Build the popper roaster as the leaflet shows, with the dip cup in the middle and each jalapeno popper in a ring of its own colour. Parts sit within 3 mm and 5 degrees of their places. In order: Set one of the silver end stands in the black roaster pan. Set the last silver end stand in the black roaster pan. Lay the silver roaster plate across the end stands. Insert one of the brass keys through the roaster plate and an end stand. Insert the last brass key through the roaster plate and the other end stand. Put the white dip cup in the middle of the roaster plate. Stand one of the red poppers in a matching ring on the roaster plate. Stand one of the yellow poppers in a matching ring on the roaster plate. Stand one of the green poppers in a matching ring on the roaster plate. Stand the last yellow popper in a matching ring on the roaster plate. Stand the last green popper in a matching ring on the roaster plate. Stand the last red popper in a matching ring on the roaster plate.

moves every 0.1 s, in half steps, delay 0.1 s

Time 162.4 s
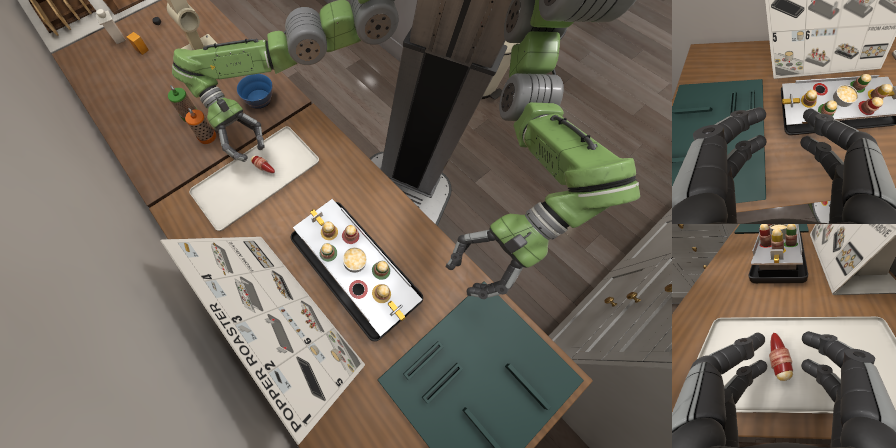C568 R436683379553559439424500435041t518472646i518528646m482529646r482471647e478636429 L559649283441571462446500584041t518529646i518472646m482471646r482529647e602636377

R502498501
hold
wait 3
R504512499
R507526498
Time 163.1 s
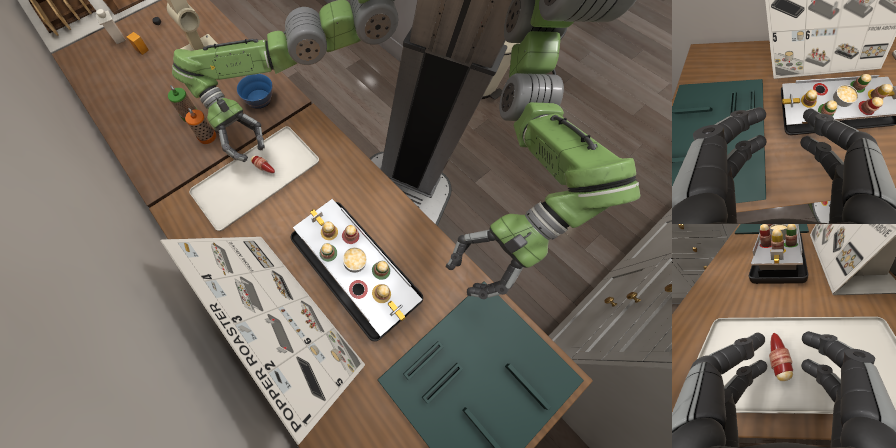C568 R436683379553558439424500435041t518472646i518528646m482529646r482471647e478636429 L559649283441571462446500584041t518529646i518472646m482471646r482529647e602636377

R506532500
R504532501501500503500t500502500i500498500m500497500r500503500
R502526501t500507500i500492500m500492500r500508500
R502516501t500511500i500489500m500488500r500512500
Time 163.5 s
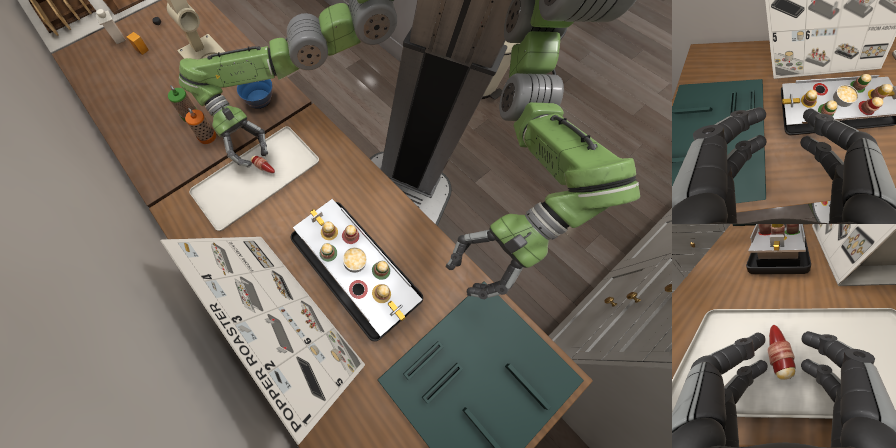C568 R436691379553559439424500435039t518473646i518527646m482528646r482472647e478640429 L558649283441571462446500584041t518529646i518472646m482471646r482529647e602636377

R502506501t500511500i500489500m500488500r500512500
Rt500500499i500498499m500497499r500503499
R502500501t500500499i500497498m500493497r500508497
Rt500502498i500493497m500488495r500512495
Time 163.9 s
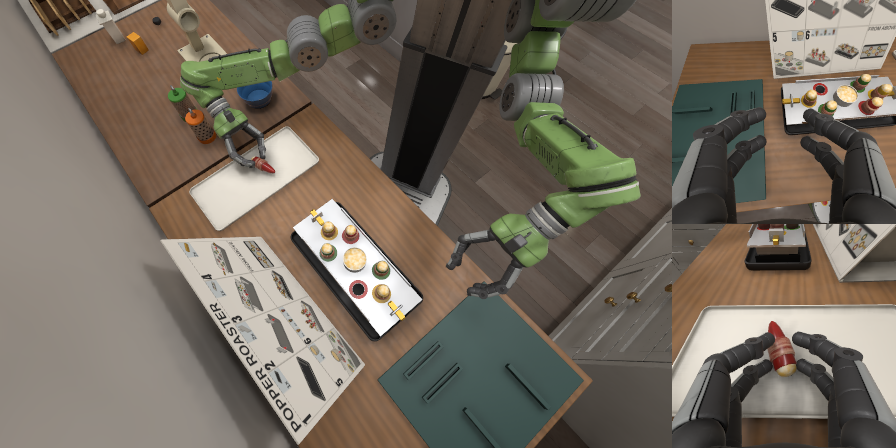C568 R436692379553559439424500435020t518481646i518518646m482522647r482478647e478641429 L559649283441571462446500584041t518529646i518472646m482471646r482529647e602635377

R502500501i500493497
Rt500506499i500492498m500487496r500513496
Rt500504499r500513496
hold
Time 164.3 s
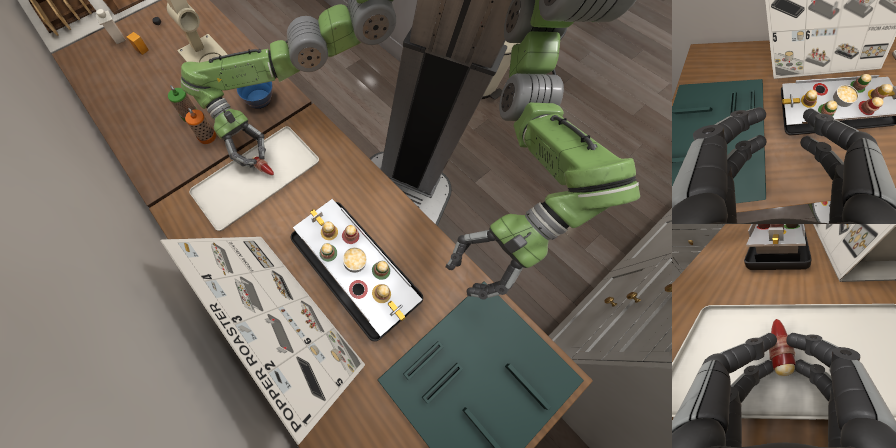C568 R436692378553559439424500435008t518486644i518510643m482520646r482480646e478641429 L558649283441571462446500584041t518529646i518472646m482471646r482529647e602636377

hold
hold
R502478501
R502456501
R502440501
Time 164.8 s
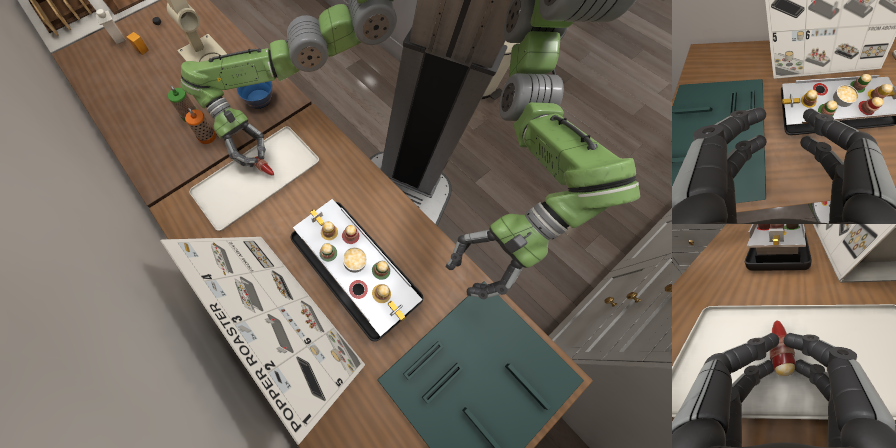C568 R436691378553559439424500435004t518488643i518508643m482520646r482481646e478640429 L558649283441571462446500584041t518529646i518472646m482471646r482529647e602636377

R504430501
R508426496500502500500
R512424487502502501500
R522416476505504504500
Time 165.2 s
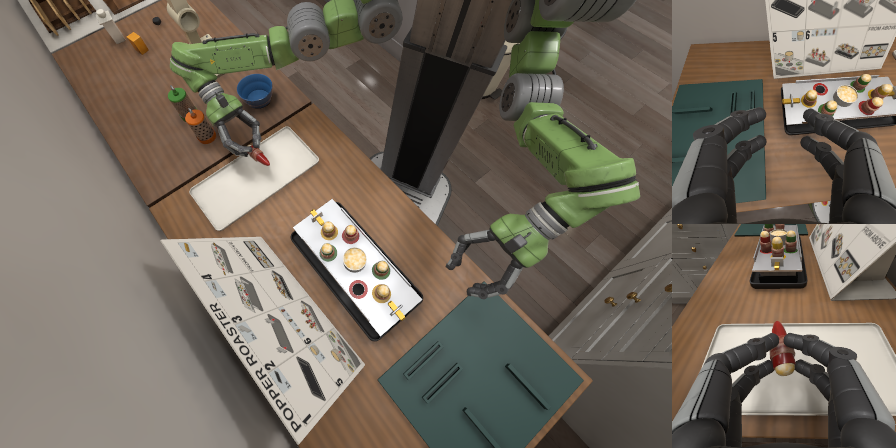C568 R437676378552560439424500435004t518488643i518508643m482520646r482481646e480632429 L559649283441571462446500584041t518529646i518472646m482471646r482529647e602636377

R531410464507506504500e534476492
R542418446511508506500
R553436433515510507500
R562462423517512507500
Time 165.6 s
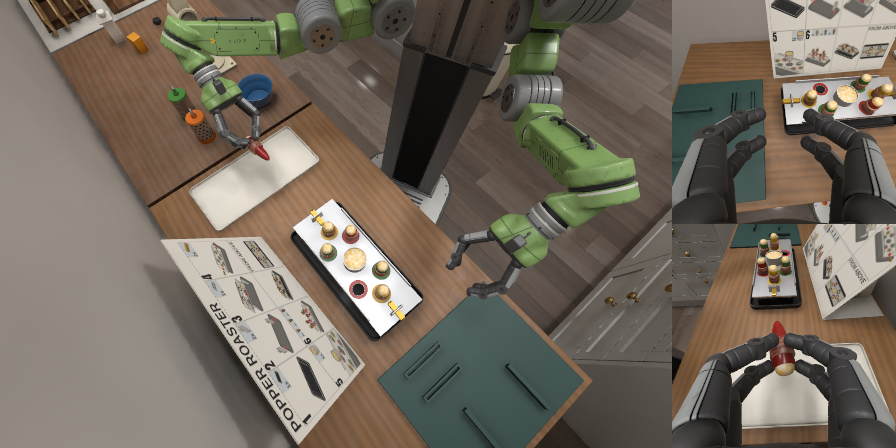C568 R443659370546566440421500439004t518488643i518508643m482520646r482481646e488626428 L559649283441571462446500584041t518529646i518472646m482471646r482529647e602636377

R566484418518512508500
R567494414520514509500
R567496414520514511500
R567496416518514510500
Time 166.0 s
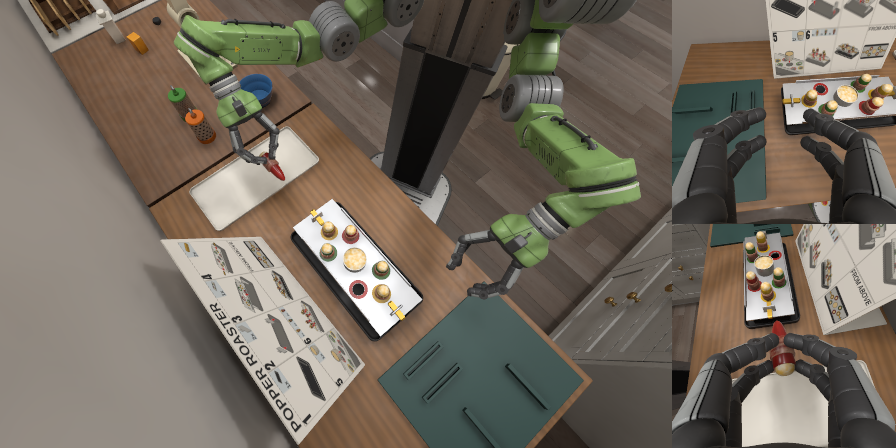C568 R455654354537575446416503446004t518488643i518508643m482520646r482481646e496630424 L559649283441571462446500584041t518529646i518472646m482471646r482529647e602636377

R567498414518514508500
R567498414520514509500
R565498414520514511500
R565498414520514511500
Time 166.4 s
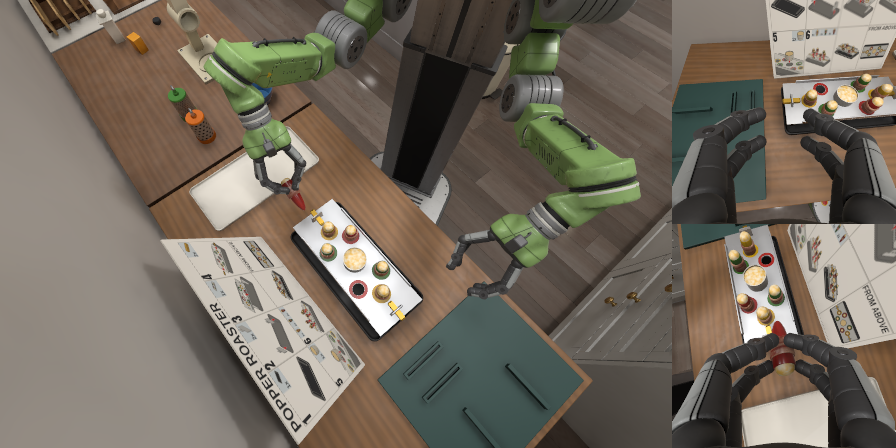C568 R469654335526585455410505456004t518488643i518508643m482520646r482481646e500629416 L559649283441571462446500584041t518529646i518472646m482471646r482529647e602636377

R567498414520514511500
R568498413520514511500
R566498412520514509500
R565498414520516509500
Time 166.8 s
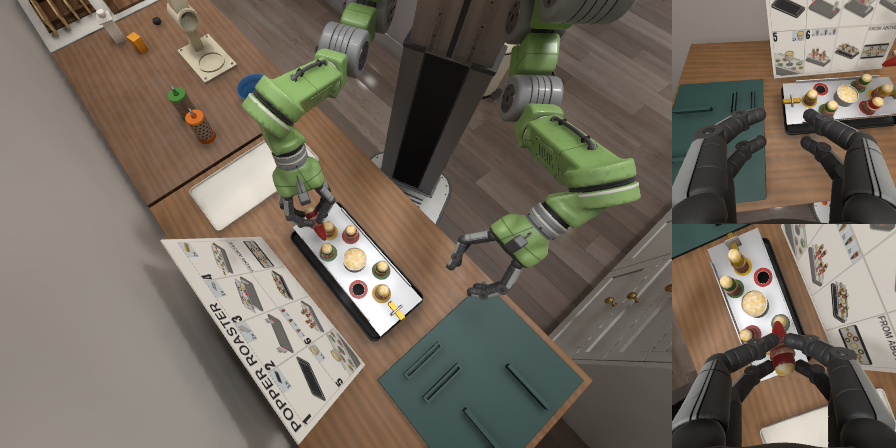C568 R483654316515593468406504467004t518488643i518508643m482520646r482481646e502623400 L559649283441571462446500584041t518529646i518472646m482471646r482529647e602636377

R565500414520514511500
R565504416518512510500
R561512421515512507500
R550526436511510506500
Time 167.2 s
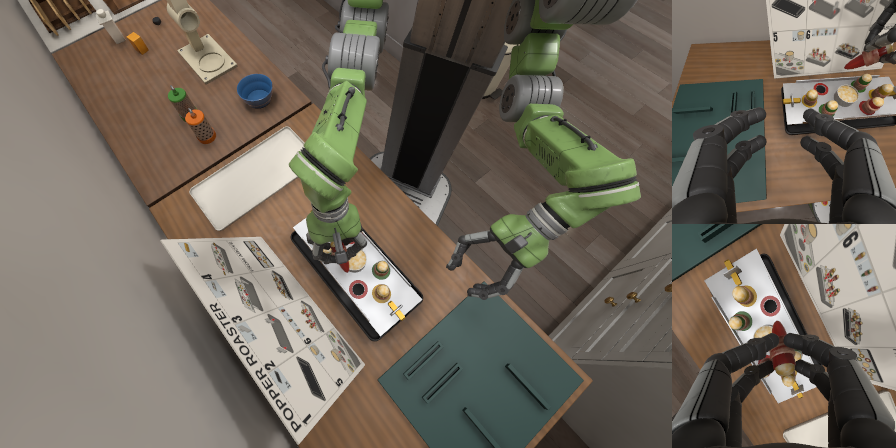C568 R499654295505599484402501479004t518488643i518508643m482520646r482481646e507612379 L559649283441571462446500584041t518529646i518472646m482471646r482529647e602636377

R536532455508506502500
R519530473504504501500
R508520488
R501510498500500500500
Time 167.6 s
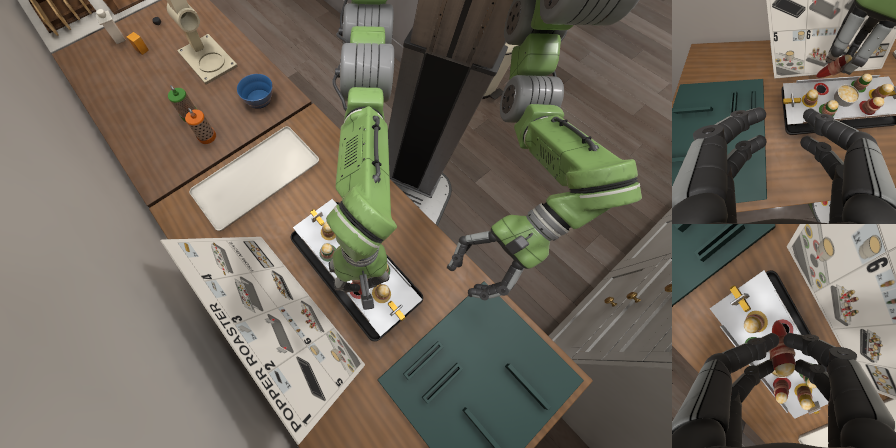C568 R508661283501600491401500484004t518488643i518508643m482520646r482481646e511606366 L559649282441571462446500584041t518529646i518472646m482471646r482529647e602636377

hold
hold
hold
hold
hold
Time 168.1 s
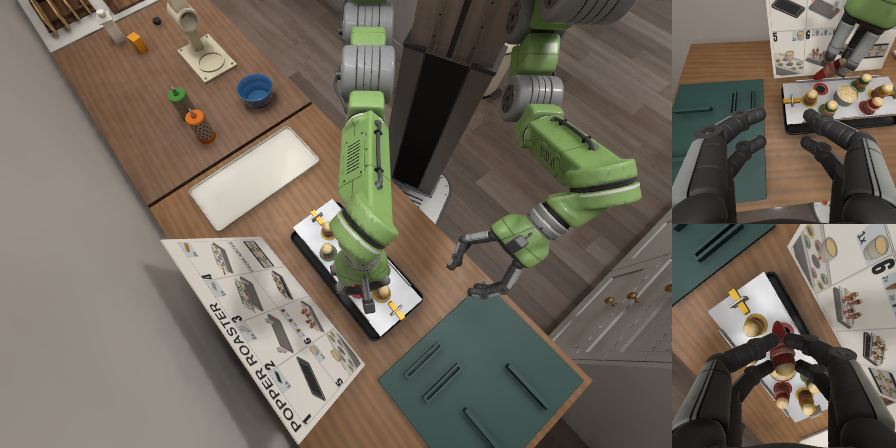C568 R508662283501600491401500484004t518488643i518508643m482520646r482481646e512606365 L559649283440571462446500584041t518529646i518472646m482471646r482529647e602636377

R497500503
hold
hold
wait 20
R496506513e497516510
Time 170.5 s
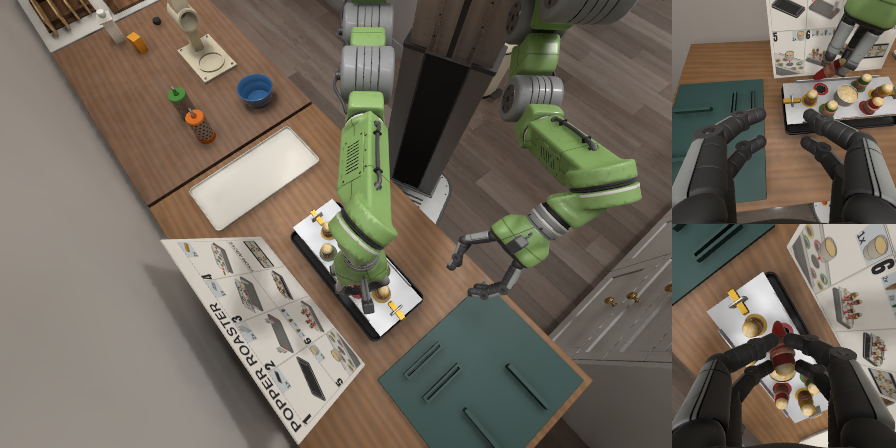C568 R508662282501600491401500484004t518488643i518508643m482520646r482481646e511606365 L559649283440571462446500584041t518529646i518472646m482471646r482529647e602636377

R490516524
R485524533
R485528535
R488530530
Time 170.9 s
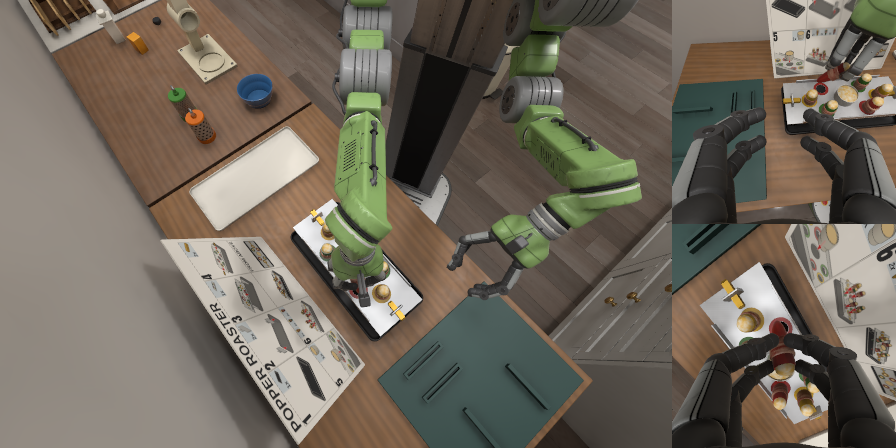C568 R507665285501600491401500484004t518488643i518508643m482520646r482481646e511611369 L559649283440571462446500584041t518529646i518472646m482471646r482529647e602636377

R493528521
R498526506
R505524491
R507520485
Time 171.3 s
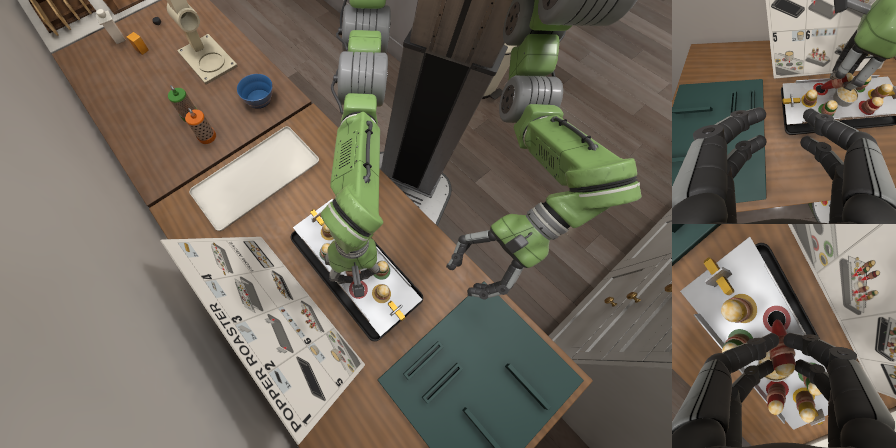C568 R505672290501600491401500484004t518488643i518508643m482520646r482481646e510616373 L559649283440571462446500584041t518529646i518472646m482471646r482529647e602636377

R506516487
R507508490
R507502490
R507496485
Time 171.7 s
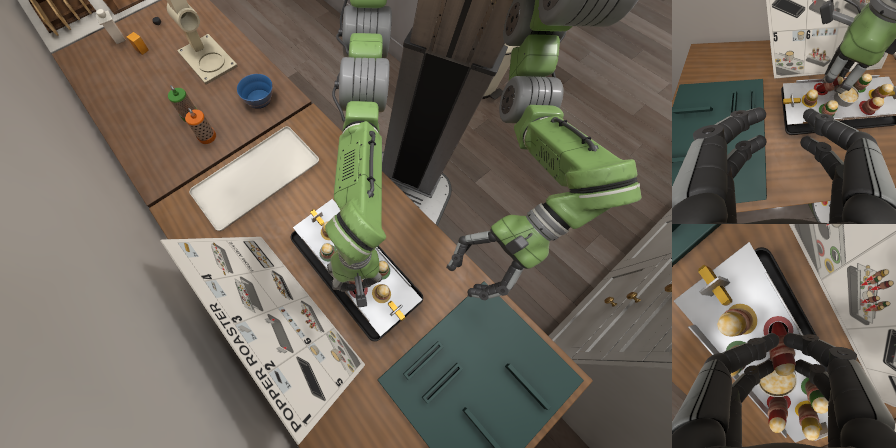C568 R506676287501600492401500484004t518488643i518508643m482520646r482481646e511616369 L559649283440571462446500584041t518529646i518472646m482471646r482529647e602636377

R507498483
R509498480
R510498482
R507500485
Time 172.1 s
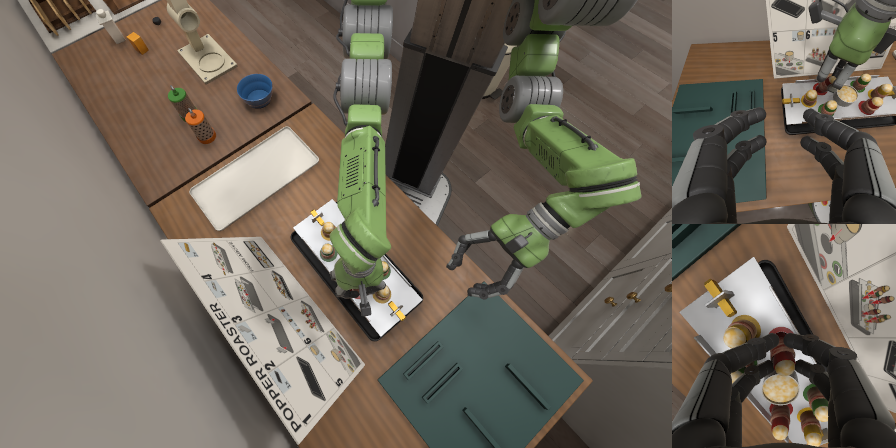C568 R508676283501600492401500484004t518488643i518508643m482520646r482481646e511613365 L559649283441571462446500584041t518529646i518472646m482471646r482529647e602636377

R505504491
R503508497
R502510501
hold
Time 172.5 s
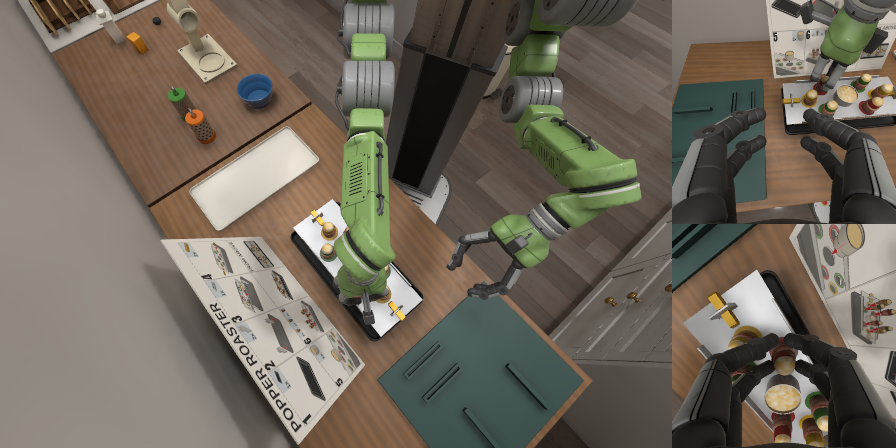C568 R509677280501600492401500484004t518488643i518508643m482519646r482481646e512612362 L559649283440571462446500584041t518529646i518472646m482471646r482529647e602636377

hold
hold
hold
hold
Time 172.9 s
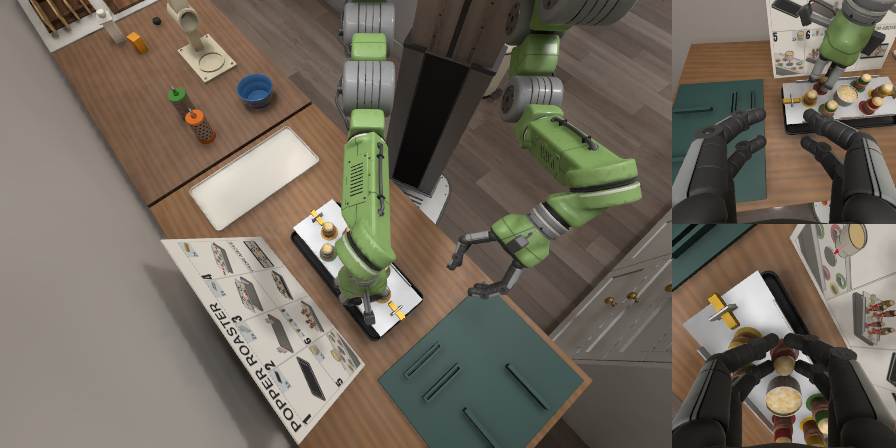C568 R509678279501600491401500484004t518488643i518508643m482519645r482481646e512612362 L559649283440571462446500584041t518529646i518472646m482471646r482529647e602636377

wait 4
R499500504
R499498504
Rt500496501i500505501m500493498r500507497
Rt500489502i500514503m500502500r500498499
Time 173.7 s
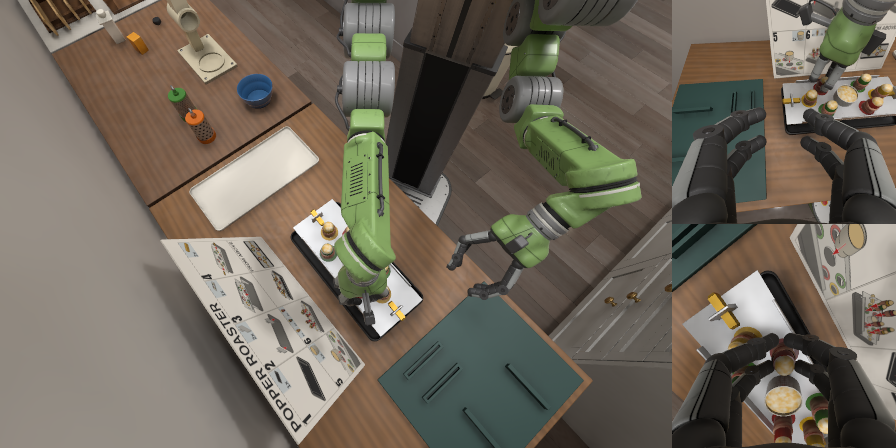C568 R509677279501600491401500484004t518488643i518508643m482519645r482481646e512612362 L559649283440571462446500584041t518529646i518472646m482471646r482529647e602636377

Rt500485503i500519504m500509501r500491500
Rt500488502i500516503m500510501r500491501
Rr500492501
Rr500497500
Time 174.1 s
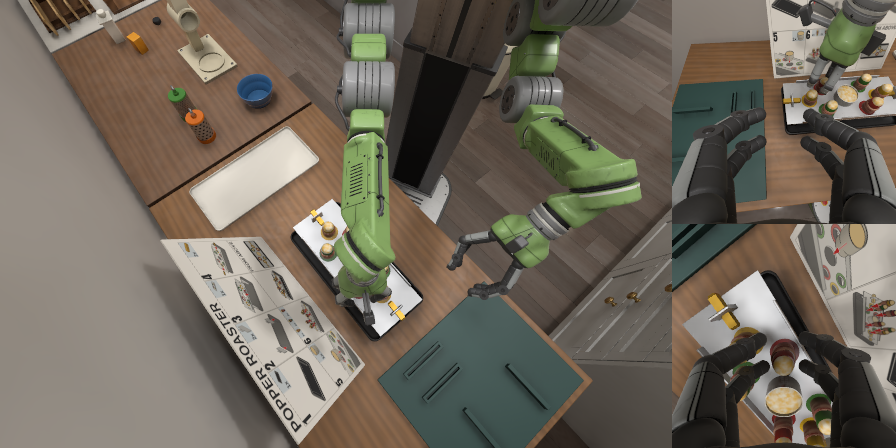C568 R509678279501600491401500484037t518473646i518526646m482527646r482473646e512612362 L559649283440571462446500584041t518529646i518472646m482471646r482529647e602636377

Rm500501500
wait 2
R499478504e499502497 Le499498497
R498458506t500497500i500504500m500503500r500497500
R496436511498500499500t500491500i500509500m500508500r500491500
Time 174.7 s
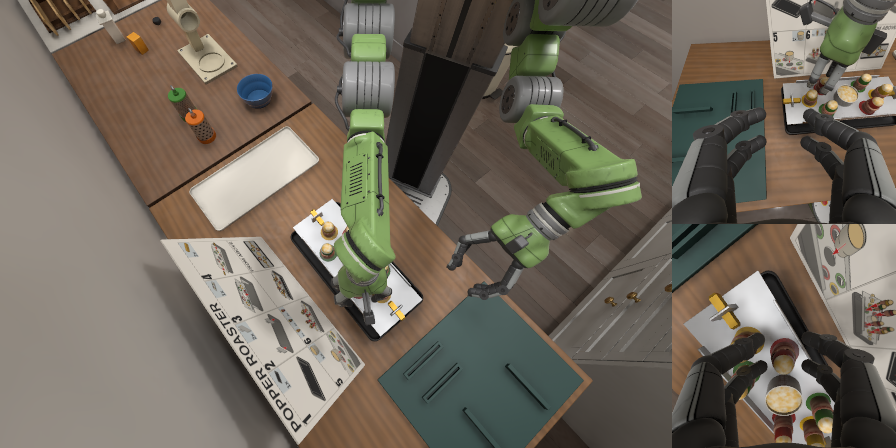C568 R509677280501600491401500484041t518471646i518528647m482529646r482471646e512612363 L559649283440571462446500584041t518529646i518472646m482471646r482529647e602636377

R496418520496500499500t500486500i500514500m500514500r500486500
R491408527494500498500t500484500i500517500m500517500r500483500
R489406534492500498500m500512500r500488500
R485414548488500498500
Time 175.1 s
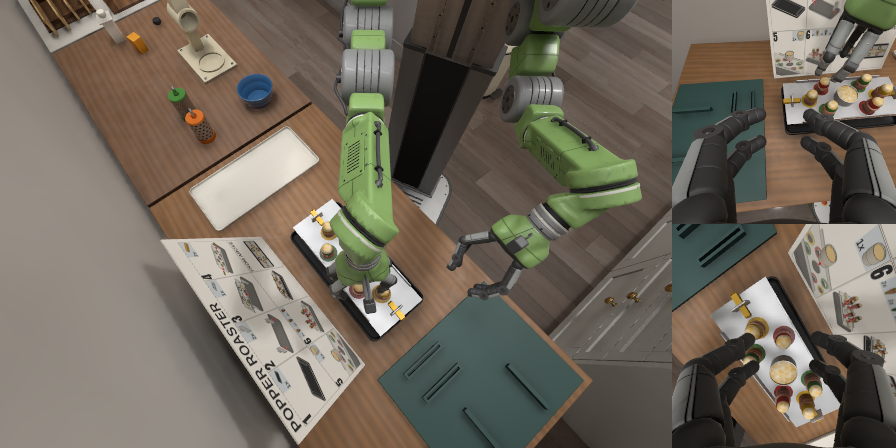C568 R508660282502599488401500484067t518458647i518541647m482541647r482459646e511608367 L559649283440571462446500584041t518529646i518472646m482471646r482529647e602636377

R478428562484500497500
R473452577478500495500
R471472590476500496500
R470488595474500496500
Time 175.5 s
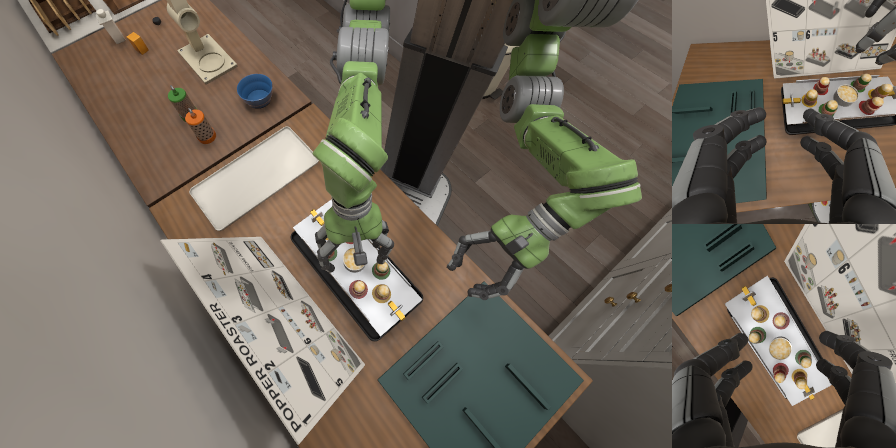C568 R505645292504597477401500484080t518452647i518548647m482547646r482452646e510610383 L559649283440571462446500584041t518529646i518472646m482471646r482529647e602636377

R470496593475500494500
R473500584478500495500
R479504567484500497500
R485504546490500497500
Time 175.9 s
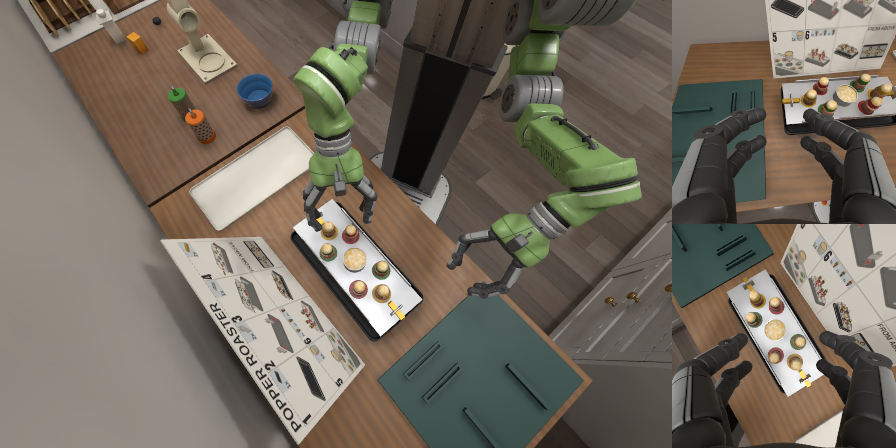C568 R498642313507589456401500484080t518452647i518548647m482547646r482452646e509625406 L559649283440571462446500584041t518529646i518472646m482471646r482529647e602636377

R491502529494500498500
R497500516
hold
R499500504500500500500
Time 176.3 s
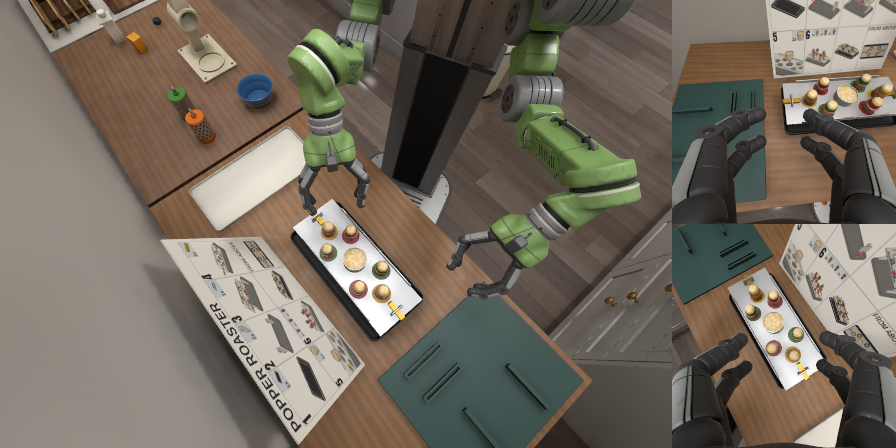C568 R496642320508587451401500484080t518452647i518548647m482547646r482452646e509630413 L559649283440571462446500584041t518529646i518472646m482471646r482529647e602636377

R499500502
hold
hold
hold
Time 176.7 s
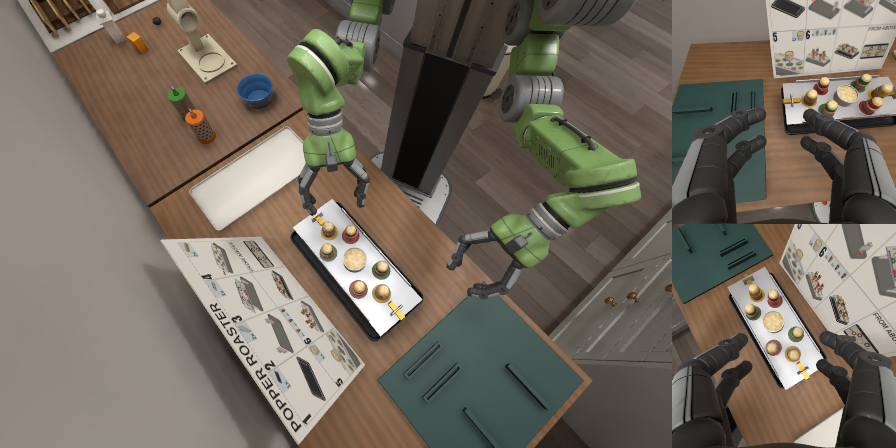C568 R496642320508587451401500484080t518452647i518548647m482547646r482452646e509630413 L559649283440571462446500584041t518529646i518472646m482471646r482529647e602636377

hold
R501500503
hold
